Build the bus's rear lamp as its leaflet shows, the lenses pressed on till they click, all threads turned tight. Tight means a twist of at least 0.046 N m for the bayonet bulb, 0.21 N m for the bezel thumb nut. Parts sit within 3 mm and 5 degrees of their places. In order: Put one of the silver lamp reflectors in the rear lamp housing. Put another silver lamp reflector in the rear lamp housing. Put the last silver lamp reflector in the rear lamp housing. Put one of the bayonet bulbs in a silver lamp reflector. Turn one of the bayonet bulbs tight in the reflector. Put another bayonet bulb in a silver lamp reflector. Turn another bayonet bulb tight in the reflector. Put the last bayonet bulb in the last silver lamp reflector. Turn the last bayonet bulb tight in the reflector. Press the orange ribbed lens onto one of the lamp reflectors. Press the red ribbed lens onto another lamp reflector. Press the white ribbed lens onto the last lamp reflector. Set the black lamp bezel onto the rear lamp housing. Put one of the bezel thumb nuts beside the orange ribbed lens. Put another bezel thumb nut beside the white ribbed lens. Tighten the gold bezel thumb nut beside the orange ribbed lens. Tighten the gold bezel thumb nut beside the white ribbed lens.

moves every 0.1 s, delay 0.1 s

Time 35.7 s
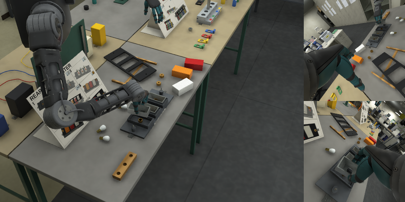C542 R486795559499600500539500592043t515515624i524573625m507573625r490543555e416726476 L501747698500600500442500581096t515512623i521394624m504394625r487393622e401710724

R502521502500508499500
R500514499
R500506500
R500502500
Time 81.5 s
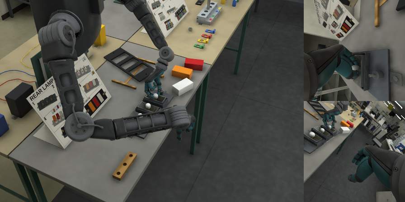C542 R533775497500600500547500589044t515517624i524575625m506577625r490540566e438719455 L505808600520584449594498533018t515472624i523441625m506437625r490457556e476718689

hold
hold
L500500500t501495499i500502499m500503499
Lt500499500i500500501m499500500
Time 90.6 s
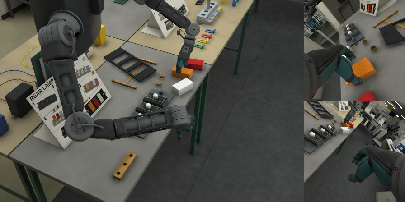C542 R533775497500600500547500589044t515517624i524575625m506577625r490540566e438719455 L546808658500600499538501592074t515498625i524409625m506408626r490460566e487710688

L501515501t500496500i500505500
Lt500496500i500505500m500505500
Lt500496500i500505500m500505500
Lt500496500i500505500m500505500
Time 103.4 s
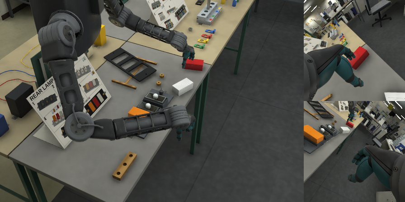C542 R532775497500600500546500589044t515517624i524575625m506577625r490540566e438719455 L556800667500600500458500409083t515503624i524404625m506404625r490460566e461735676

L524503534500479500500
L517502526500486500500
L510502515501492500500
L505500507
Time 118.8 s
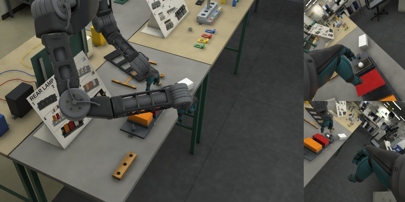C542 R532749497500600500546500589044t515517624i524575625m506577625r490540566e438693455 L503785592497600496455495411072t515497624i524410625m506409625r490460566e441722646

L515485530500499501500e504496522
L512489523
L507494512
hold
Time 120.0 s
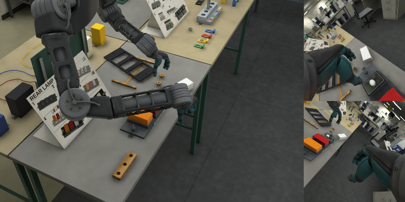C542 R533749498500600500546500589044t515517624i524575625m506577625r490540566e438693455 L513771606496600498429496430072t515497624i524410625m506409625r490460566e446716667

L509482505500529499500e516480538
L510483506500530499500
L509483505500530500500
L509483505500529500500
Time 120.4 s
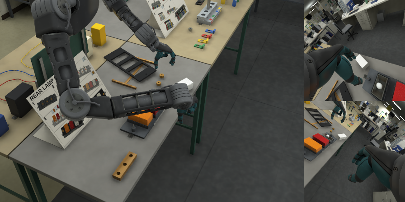C542 R533749497500600500547500589044t515517624i524575625m506577625r490540566e438693455 L517763609497600500406497465072t515497624i524410625m506409625r490460566e452707682

L510484505500529499500
L510484505499529499500
L509484505499530499500
L509483505499530499500
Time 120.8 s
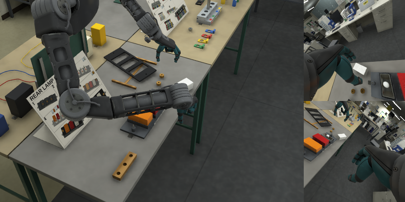C542 R533749498500600500546500589044t515517624i524575625m506577625r490540566e438693455 L521757610498600501400498506072t515497624i524410625m506409625r490460566e458694695

L509483505499529500500
L510483505499529500500
L511483505499530500500
L510482506500530500500
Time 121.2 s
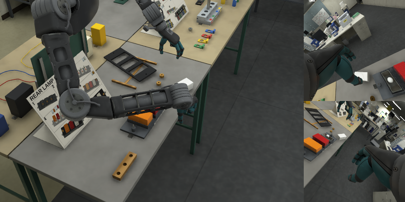C542 R533749498500600500546500589044t515517624i524575625m506577625r490540566e438693455 L525750612499600501411499546072t515497624i524410625m506409625r490460566e465678704

L511481506499529500500
L511481506499527500500
L511482506499522500500
L508485504499517500500
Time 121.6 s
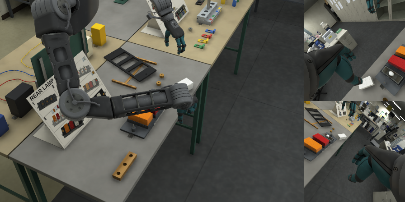C542 R533749498500600500546500589044t515517624i524575625m506577625r490540566e438693455 L529742615500600500436500577072t515497624i524410625m506409625r490460566e470666708

L505492503500510500500
L502497501500504500500
hold
hold
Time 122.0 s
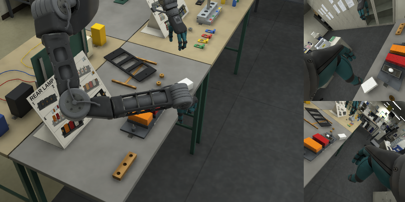C542 R533749498500600500546500589044t515517624i524575625m506577625r490540566e438693455 L531738616500600500446500584072t515497624i524410625m506409625r490460566e471664708

hold
L506511504t500505500i500494500m500495500
L512523508500499500500
L518535512
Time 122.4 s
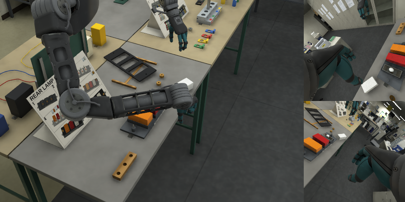C542 R533749498500600500546500589044t515517624i524575625m506577625r490540566e438693455 L533743617500600500445500584079t515500624i524405625m507406625r490460566e471666707

L520541515500498500500t500502500
L522546516500497500500
L520548514500496500500
L514550509500496500500
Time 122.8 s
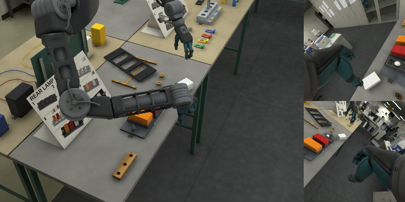C542 R533749498500600500546500589044t515517624i524575625m506577625r490540566e438693455 L542760624500600500442500581083t515502624i524404625m506405625r490460566e473676703

L507552505500497500500
L502554502500497500500
L501554500500497500500
L500553499500497499500
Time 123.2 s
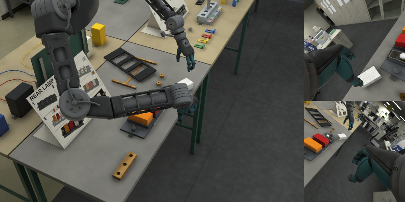C542 R533749498500600500546500589044t515517624i524575625m506577625r490540566e438693455 L544782625499600499438500579083t515502624i524404625m506405625r490460566e473687695

L500549499500497499500
L499541500
L500529500501499500500e505512485
L501516500e504506491
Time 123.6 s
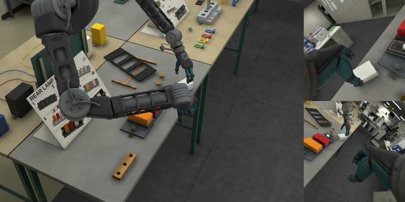C542 R532749497500600500546500589044t515517624i524575625m506577625r490540566e438693455 L544799625500600499436500577083t515502624i524404625m506405625r490460566e474696687

L501507500e502502496
hold
hold
hold
L501512501500499500500t500494500i500505500m500505500
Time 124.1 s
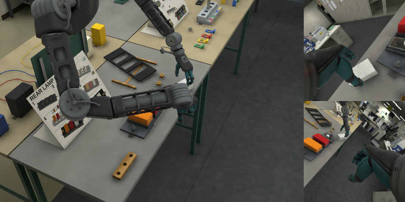C542 R533749498500600500546500589044t515517624i524575625m506577625r490540566e438693455 L544801625500600500436500577083t515502624i524404625m506405625r490460566e475696686

L502523502
L501529500i500505500m500505500
L500525500t500495500i500505500m500505500
L500516500t500495500i500506500m500505500
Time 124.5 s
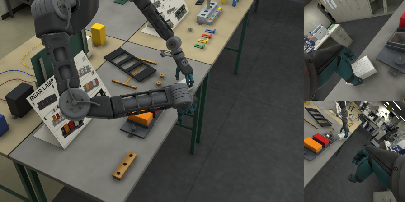C542 R533749498500600500547500589044t515517624i524575625m506577625r490540566e438693455 L545810626500600500435500576072t515497624i524409625m506410625r490460566e476701679

Lt500495500i500506500m500505500
Lt500495500i500505500m500505500
Lt500495500i500505500m500505500
Lt500495500i500505500m500505500
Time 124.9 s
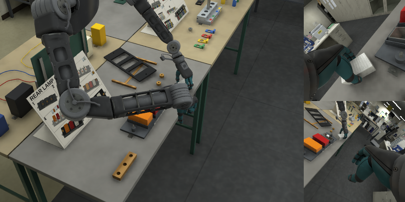C542 R533749498500600500546500589044t515517624i524575625m506577625r490540566e438693455 L545812626500600500435500576059t515491624i524417625m506416625r490460566e476702678

Lt500496500i500505500m500505500
L500500500t500501500i500505500m500505500
Lt500494500i499503500m500503499
Lt501478497i499508499m500508498r500500498
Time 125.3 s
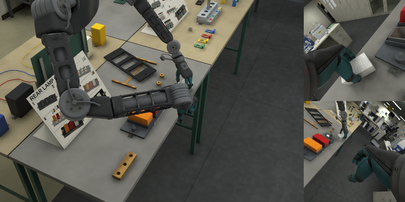C542 R533749498500600500546500589044t515517624i524575625m506577625r490540566e438693455 L545812626500600500435500576053t515490624i524421625m506421626r490460566e476702678

Lt503464492i498514498m499513496r500500497
Lt503462490i499517497m499517495
Lt503462489i498520496m499519494r500500497
Lr500500497
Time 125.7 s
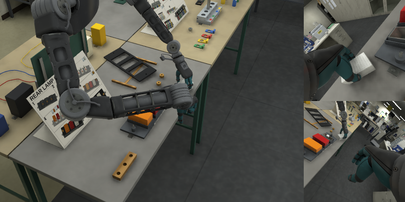C542 R533749498500600500546500589044t515517624i524575625m506577625r490540566e438693455 L545812626500600500435500576050t515486624i524421625m506421625r490460562e476702678

L500498500
L500488500r500499497
L500475500500502500500
L495465497500508500500e504478524
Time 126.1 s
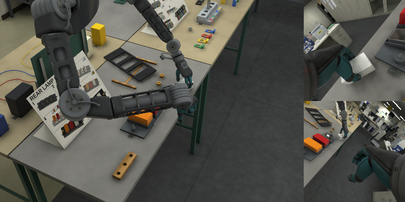C542 R532749497500600500546500589044t515517624i524575625m506577625r490540566e438693455 L544808626500600500436500577049t515486624i523421625m506421625r490459559e476699681

L487462492499516500500i499521496r500499498
L475469483499523500500
L466479477499528500500
L462486473500530500500m500519495r500499499
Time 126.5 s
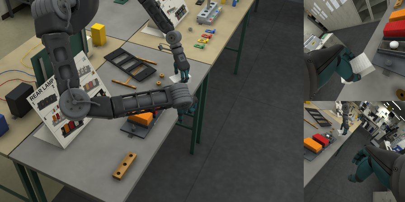C542 R533749498500600500546500589044t515517624i524575625m506577625r490540566e438693455 L536795620500600500461500592049t515486624i524421625m506421625r490458557e476692689

L463487474500530500500
L465487475500530500500
L465488475499529500500
L464488474499529501500
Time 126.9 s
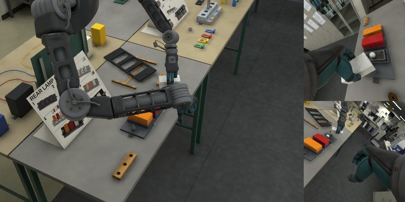C542 R533749498500600500546500589044t515517624i524575625m506577625r490540566e438693455 L521791609501600500502500600049t515486624i524421625m506421625r490457556e477692689

L463489474500529501500
L466497476500527500500
L471509479500524500500
L481519487500516501500
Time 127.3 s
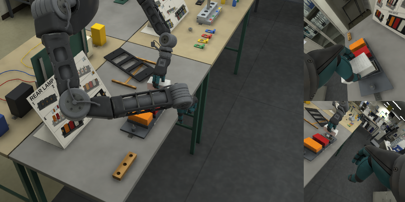C542 R533749498500600500546500589044t515517624i524575625m506577625r490540566e438693455 L507790599500600500539500592049t515486624i524421625m506421625r490457556e480695684

L493523494500508500500
L499523500500503500500
L500520500
L501513500
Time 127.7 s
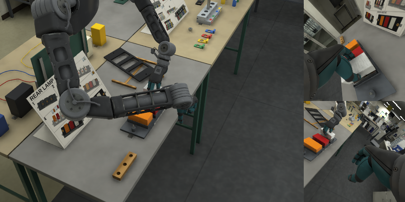C542 R532749498500600500546500589044t515517624i524575625m506577625r490540566e438693455 L505799598500600500546500589049t515486624i524421625m506421625r490457556e480700678

L501506500
hold
hold
hold
L500500505497499501500
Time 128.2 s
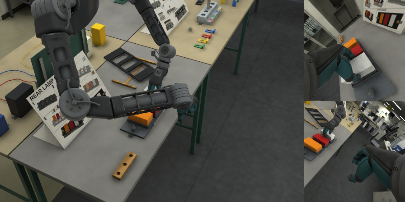C542 R533749498500600500546500589044t515517624i524575625m506577625r490540566e438693455 L506800598500600500546500589049t515486624i524421625m506421625r490457556e480700677

L501500509494498502500e497497506
L502501509495498502500e498498505
L503501504497499501500
L501502500498500500500
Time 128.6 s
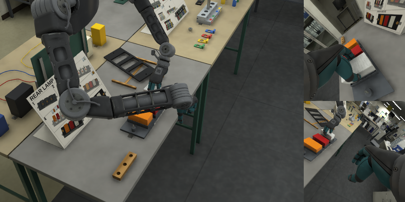C542 R533749498500600500546500589044t515517624i524575625m506577625r490540566e438693455 L506801600498600494544506590049t515486624i524421625m506421625r490457556e479700679

L500503500498500500500
L500503500
hold
L500501498
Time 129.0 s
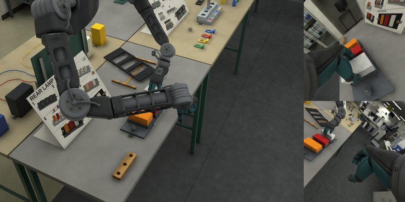C542 R533749498500600500546500589044t515517624i524575625m506577625r490540566e438693455 L506802600498600492544508589049t515486624i524421625m506421625r490457556e478701678

L501501497
L501501497
L501502498
L500503499501500500500
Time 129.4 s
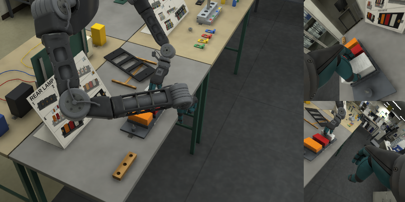C542 R533749497500600500546500589044t515517624i524575625m506577625r490540566e438693455 L506802599498600492544508590049t515486624i524421625m506421625r490457556e478701677

L500504499
L500505500501500500500
L500505500501500500500
L500503501
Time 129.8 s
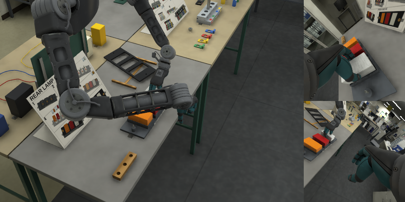C542 R533749498500600500546500589044t515517624i524575625m506577625r490540566e438693455 L506804599498600493544507590049t515486624i524421625m506421625r490457556e479702676

L500501501
L499500502
L499501502501500500500
L499502501502500500500
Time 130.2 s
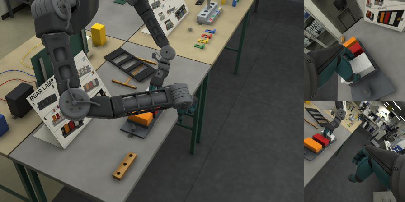C542 R533749497500600500546500589044t515517624i524575625m506577625r490540566e438693455 L506805599498600493544507590049t515485624i524421625m506421625r490457556e478702676

L500503500504500500500
L500504499506500500500
L501504498506501500500
L501504499504501500500
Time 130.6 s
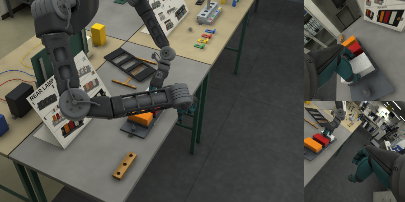C542 R533749497500600500546500589044t515517624i524575625m506577625r490540566e438693455 L506806599498600499544502590049t514485624i524421625m506421625r490457556e480702674

L500503500502500500500
hold
hold
hold
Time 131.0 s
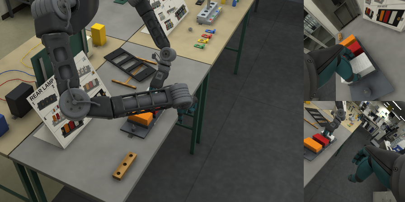C542 R533749498500600500546500589044t515517624i524575625m506577625r490540566e438693455 L506806599498600502544500590049t515485624i524421625m507421625r490457556e481702674

L500506501
L500508501
L500511501
L499513501
L500513501
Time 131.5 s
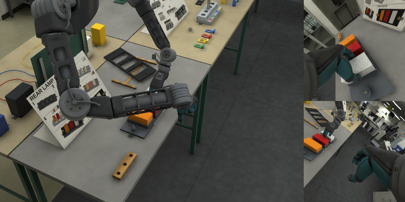C542 R533749498500600500546500589044t515517624i524575625m506577625r490540566e438693455 L506806598498600501544500590049t515486624i524421625m507421625r490457556e480703673

L500513502
L500513502
L500512502
L500508502
L500503502
L500499502
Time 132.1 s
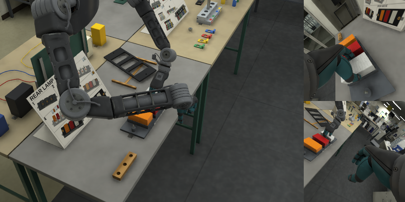C542 R533749498500600500546500589044t515517624i524575625m506577625r490540566e438694455 L506806598498600502544500590049t516486624i524422625m507421625r490457556e481703673

L500496502
hold
L501497501
hold
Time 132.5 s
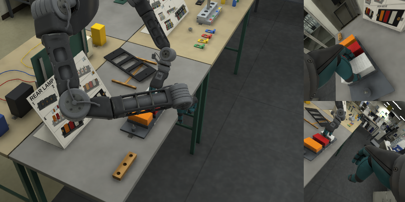C542 R532749497500600500547500589044t515517624i524575625m506577625r490540566e438693455 L506806598498600502544499590050t515486624i524421625m506421625r490457556e480702674

hold
Lt502480497i499510499m500510498
L501496501t501500500i500501500m500501500
Lt500502500i500498500m500498500
L501494501t500504500i500496500m500496500
L501485501t500509500i500491500m500492500r500501502
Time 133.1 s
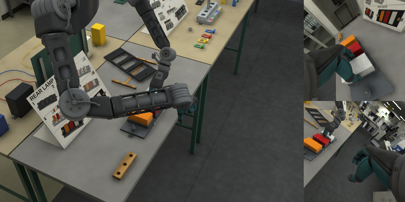C542 R532749497500600500546500589044t515517624i524575625m506577625r490540566e438693455 L506805599498600502544499590055t515488624i524418626m506418626r490457556e480702674

L500476502500502500500t500507500i500491500m500492500r500502506
L497470509500509500500t500503500i500497500m500496500r500503507
L492472519500517500500i500502499m500501499r500502506
L486484531501524501500r500501504e506483516
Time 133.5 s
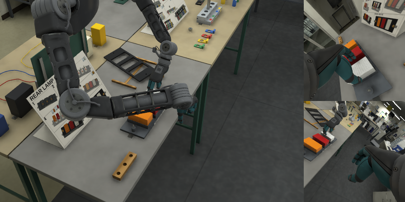C542 R533749497500600500546500589044t515517624i524575625m506577625r490540566e438693455 L505794602499600502554499584067t515494624i524412625m506412626r490460563e482696681

L482498540501528501500t500499500i500502500m500502500
L482506542501530501500r500500502
L482507541501530501500
L483507539501530501500
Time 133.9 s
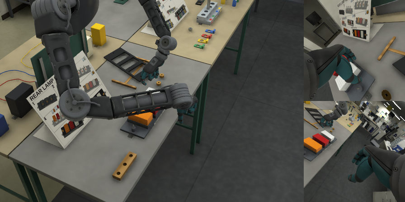C542 R532749498500600500547500589044t515517624i524575625m506577625r490540566e438694455 L497794619499600504583499555065t515493624i524414625m506413625r490460566e482692685

L484507537501530500500
L484508536501530500500
L484507535501529500500
L484507536501529500500
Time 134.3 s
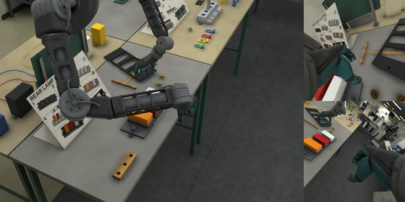C542 R533749497500600500546500589044t515517624i524575625m506577625r490540566e438694455 L490797634501600505599498516064t515493624i524414625m506413626r490460566e482690687

L484507536502530500500
L484507536502530500500
L483507537501530499500
L482507539501530499500
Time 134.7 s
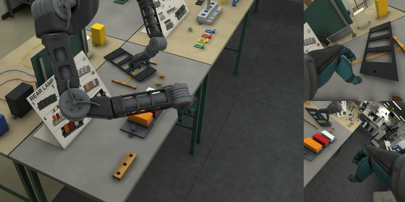C542 R533749497500600500546500589044t515517624i524575625m506577625r490540566e438694455 L484800648504600505597498474064t515493624i524414625m506413626r490460566e481688690

L481508541501529500500
L481508543501528500500
L481508544501527499500
L483507537501522499500
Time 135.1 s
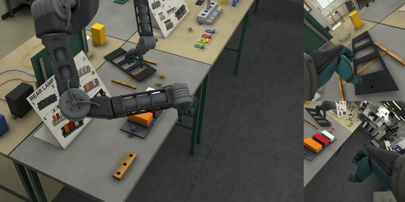C542 R533749498500600500546500589044t515517624i524575625m506577625r490540566e438694455 L476803666506600505578498438064t515493624i524414625m506414626r490460566e477685695

L487505527500515499500
L493503515500508500500
L497501508
hold
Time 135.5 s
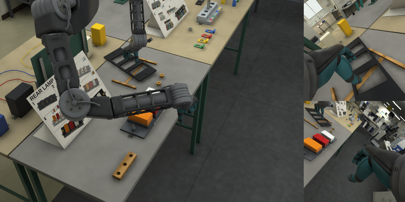C542 R532749498500600500546500589044t515517624i524575625m506577625r490540566e438694455 L472804674507600504568498427064t515493624i524414625m506413626r490460566e475683697

L500500500
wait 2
L500500500t500494500i500505500m500505500
L500501501500500499500
L502511506501500499500i500502500m500502499
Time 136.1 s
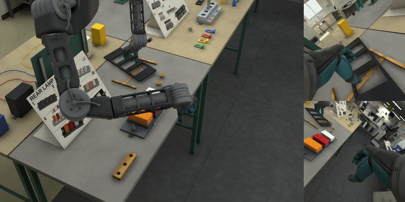C542 R533749498500600500546500589044t515517624i524575625m506577625r490540566e438694455 L472805674508600504569498427057t515489624i524418625m506417626r490460566e475683697

L504522510501499498500t501487499i499506500m500506499r500499498e503511490
L504528508t500499500i500501500m500501500r501500500
L503526505501500499500
L501517502r500500501
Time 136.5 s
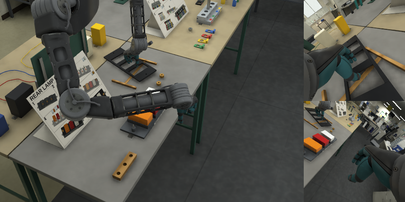C542 R533749498500600500546500589044t515517624i524575625m506577625r490540566e438693455 L474814677509599505569498428050t515485624i524420625m506420625r490460566e476688693

Li500499500
hold
Lt500501500
hold
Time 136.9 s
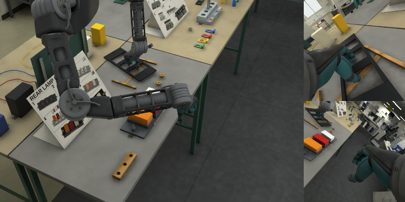C542 R532749498500600500546500589044t515517624i524575625m506577625r490540566e438693455 L474816677509599506569498428053t515487624i524419625m506419625r490460566e476690692

hold
Lt500495500i500505500m500505500
hold
Lt500495500i500505500m500505500
Lt500496500i500505500m500505500
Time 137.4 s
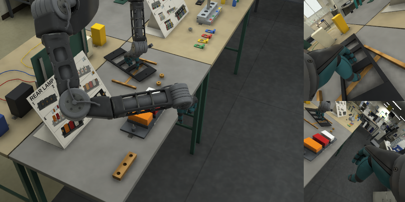C542 R533749498500600500546500589044t515517624i524575625m506577625r490540566e438693455 L474816677509599506569498428044t515483624i524424626m506424625r490460566e476690692

Lt500496500i500505500m500505500
Li500505500m500505500
Lt500496500i500505500m500505500
Lt500496500i500505500m500505500
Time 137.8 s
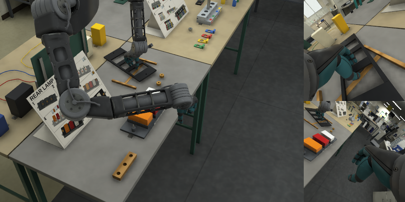C542 R533749498500600500546500589044t515517624i524575625m506577625r490540566e438693455 L474816677509599506569498428034t515479624i524430626m506430625r490460566e476690692

Lt500496500i500506500m500505500
Lt500496500i500506500m500505500
Lt500496500i500506500m500505500
Lt500496500i500500499m500505500
